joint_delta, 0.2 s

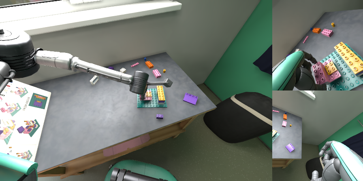R joints 62 113 -17 138 103 -71 40, 380 -298 356, 1 0 -100, 100 0 1, 28, tips 16 17 107, 16 76 108, 7 43 74, -10 40 66, -22 40 59. L joints 105 34 -115 115 43 -75 107, 503 73 58, 0 0 -100, -98 -21 0, 38, tips 15 -12 124, 15 -84 125, 7 -45 63, -10 -43 56, -22 -42 51. Torso joints 172. Base. Head 12 40. Camera 175 18 507, 59 16 -79, 20 -98 -5

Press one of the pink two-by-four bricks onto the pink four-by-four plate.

R500500500500500500500501t499500500i500500500m500500499r500500500l500500500 L498498500496500501499485t501476496i502524497m500500500r500500500l501501501 B500500500
